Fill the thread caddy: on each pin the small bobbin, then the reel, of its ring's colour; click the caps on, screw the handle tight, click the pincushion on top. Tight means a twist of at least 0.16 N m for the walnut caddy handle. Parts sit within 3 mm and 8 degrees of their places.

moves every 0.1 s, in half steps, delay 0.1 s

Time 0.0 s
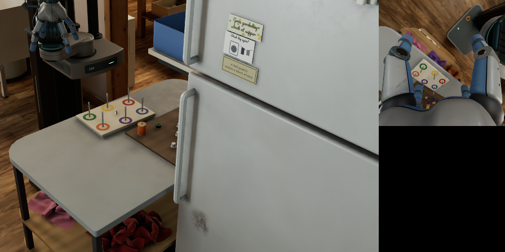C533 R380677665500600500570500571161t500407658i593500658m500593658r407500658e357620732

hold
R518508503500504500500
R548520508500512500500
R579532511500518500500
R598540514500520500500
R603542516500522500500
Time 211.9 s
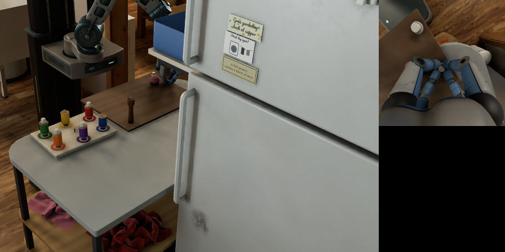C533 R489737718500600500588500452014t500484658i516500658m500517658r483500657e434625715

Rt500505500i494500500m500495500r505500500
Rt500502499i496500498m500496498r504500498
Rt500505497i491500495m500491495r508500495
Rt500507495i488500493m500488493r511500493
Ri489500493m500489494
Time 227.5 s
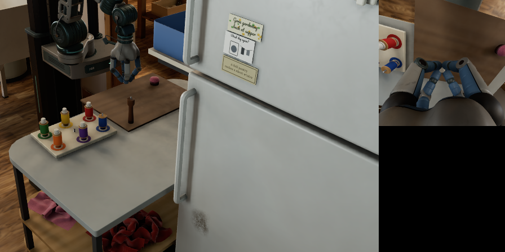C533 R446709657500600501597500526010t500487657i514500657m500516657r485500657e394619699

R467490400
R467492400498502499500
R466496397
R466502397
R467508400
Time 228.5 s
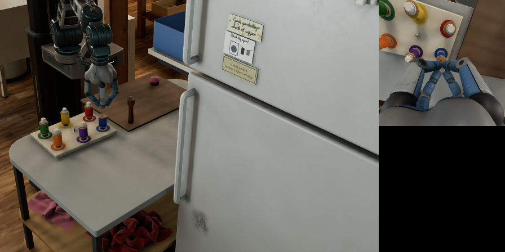C533 R432713614500600501597500525010t500487657i514500657m500516657r485500657e399630675

R500512500i490501495r510501495
Ri490502495r510501495
Rt500505498i490502495r510502495
R500500500i490502495r510502495
Ri490502495r511502495
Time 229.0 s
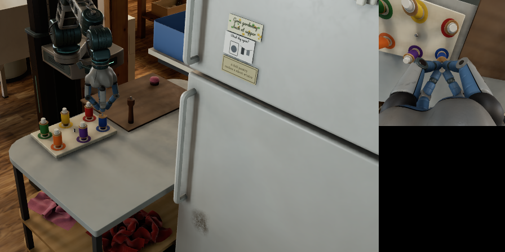C533 R432715614500600500597500525010t500487657i514500657m500516657r485500657e398631675

Rt500506497i490502495r511502495
R500502500i490502495r511502495
R499508502i490502495r511502494
R499516502i490502495m499489495r511502494
R499520502i490502495m499489495r511502494
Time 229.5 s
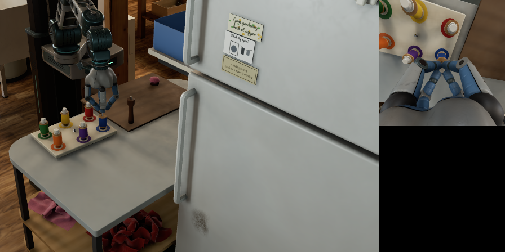C533 R432717614500600500597500525010t500487657i514500657m500516657r485500657e398631675

R500522500i490502495m499489495r511502495
R500520500i490502495r510502495
R498520499i490502495r510502495
R500520500i490502495m499489494r511502494
R500518500i490502495m499489494r511502494
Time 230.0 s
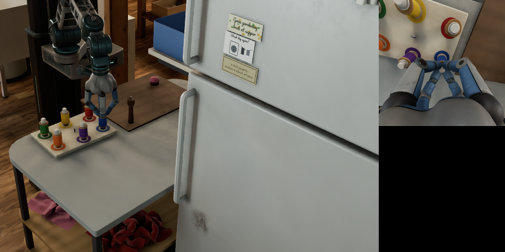C533 R432721614500600500597500525010t500487657i514500657m500515657r485500657e399632673

R500516500i490502495m499490495r510502495
Ri490502495m499490495r510502495
Ri490502495m499490495r510502495
R502514501i490502495m499490495r510502495
Ri490502495m499490495r510502495
R502512501t500503499i493502497m499493497r508502497
R502508501t500502499i495501498m499494498r506501497
R502504501t500501500i496501499m499496499r505501498
R500500500t500501500i497501499m499497499r504501498
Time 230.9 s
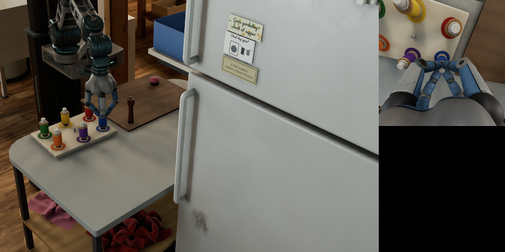C533 R432722614500600500597500525010t500486657i514500657m500516657r485500657e399632674

R500500500t500501500i498501499m499497499r503501499
R500498500i499500500m499499500r501500500
R500496500
R502494501t500501499
R502492501
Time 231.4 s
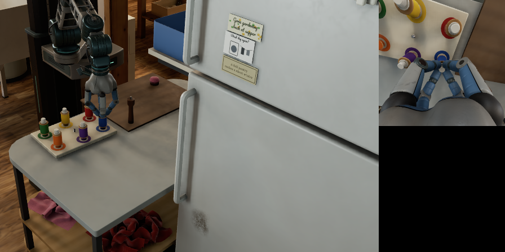C533 R432721614500600500597500525012t500485658i515500658m500517658r484500658e399632674

R502490501
R500488500
R500486500
R500488500t500502500i498500499m500499499
R500490500t500501500
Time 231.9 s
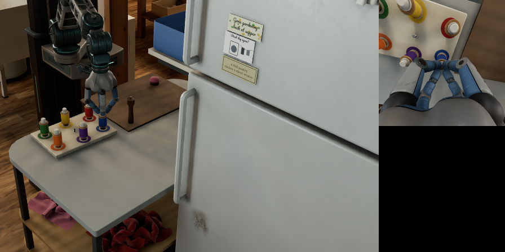C533 R432718614500600500597500525010t500486657i514500658m500515657r485500657e399631674

R500492500t500504500i495500500m500496500r505500500
Rt500505500
R500498500i495500500m500496501r505500500
Rt500506499i494500499m500495500r506500499
Rt500506499i494500499m500494500r507500499
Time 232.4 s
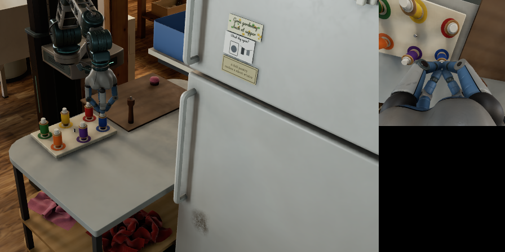C533 R432717614500600500597500525005t500489659i512500659m500513658r488500658e399631675

R502496501t500496499i504500499m500503499r497500499
R503476503500502500500t500481500i516500498m500515498r484500498
R508456507500504500500t500483499i517500498m500517498r483500498
R525452518500510500500t500488499
R544460532500516500500
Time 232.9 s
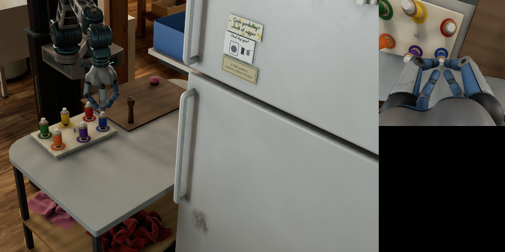C533 R433711615500600500597500523033t500473658i525500658m500525657r475500657e399629677

R564468546500524500500m500502500
R576470554502528501500
R577474555502528501500
R568478547500526500500
R547492535500518500500
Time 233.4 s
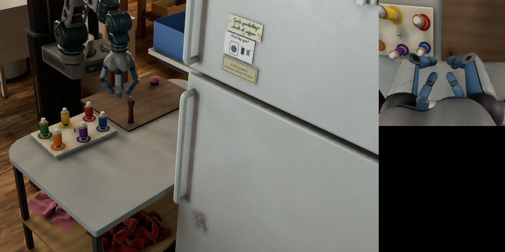C533 R451703628500600500600500500038t500472658i529500658m500529657r471500657e407626684

R528506521502510501500
R514522509
R505528504500502500500
R500520500
R498508499
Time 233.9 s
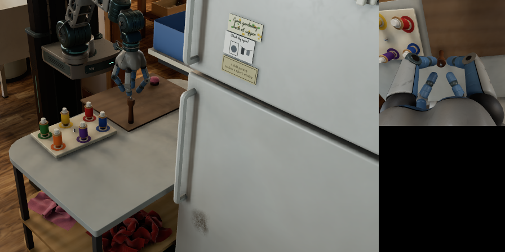C533 R456706632500600500600500493038t500472658i529500658m500529657r471500657e410626685

hold
R500500500
hold
hold
R502516494
R504530491
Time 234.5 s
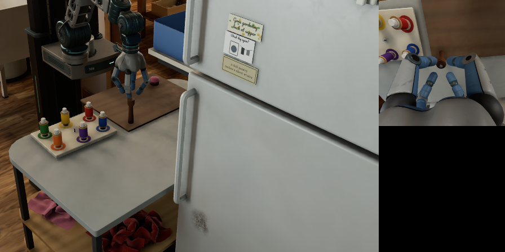C533 R456707632500600500600500493038t500472658i529500658m500529657r471500657e410627684

R503540493
R501538496
R500532500
R500522500
R500510500
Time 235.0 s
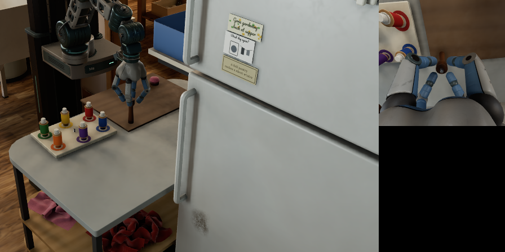C533 R457716630500600500600500493038t500472658i529500658m500529657r471500657e412629682

hold
hold
Rt500505500i495500500m500496500r505500500
hold
Rt500505500i495500500m500496500r505500500
Rt500505500i495500500m500496500r505500500
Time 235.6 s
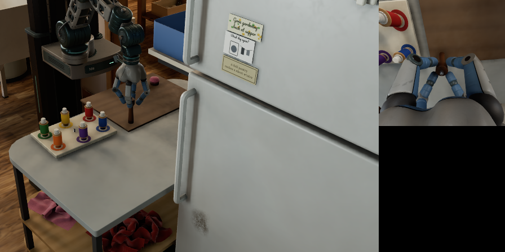C533 R457717630500600500600500493031t500476658i525500658m500526657r475500657e412629682

Rt500505500i495500500m500496500r505500500
Rt500503500i495500500m500495500r505500500
Rt500504498i494500497m500494497r506500497
Rt500511494i484500491m500484492r516500491
Rt500517490i475500485m500475486r525500485
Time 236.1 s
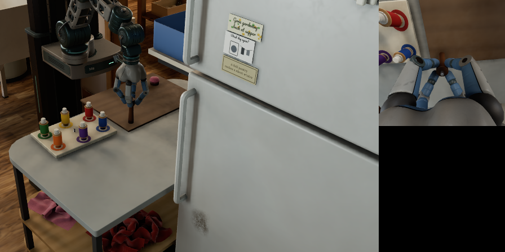C533 R457717630500600500600500493024t500480657i521500658m500522657r479500657e412629682

Rt500517490i474500484m500474485r526500485
Rt500516491i474500485
hold
R500496500t500516492
R498468499e489498502
R493436497
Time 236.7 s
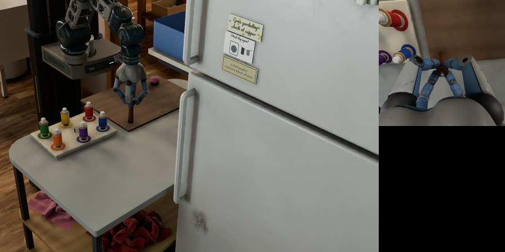C533 R457716630500600500600500493023t500480656i521500657m500522657r479500657e411628682

R476414489
R460408481
R441418469
R423436460
R410464455
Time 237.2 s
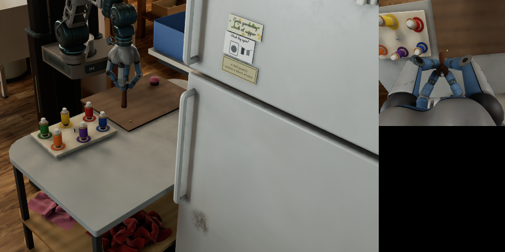C533 R447695625500600500600500493023t500480656i521500657m500522657r479500657e403625683

R403488452
R401510450
R403526450
R408538454
R413544458
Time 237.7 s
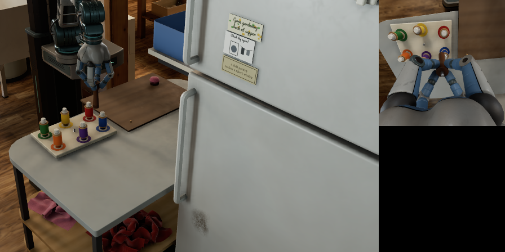C533 R422695613500600500600500493023t500480656i521500657m500522657r479500657e392627678

R428548464
R447548471
R472542485
R489534496
R500520500
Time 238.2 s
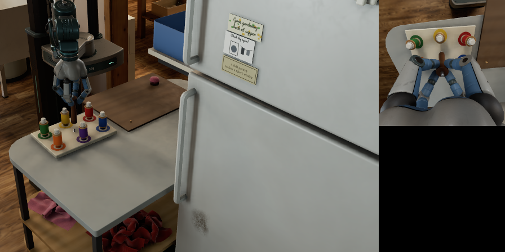C533 R407707605500600500600500493023t500480656i521500657m500522657r479500657e387629673

hold
hold
R500500500
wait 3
R502508501
R504516500
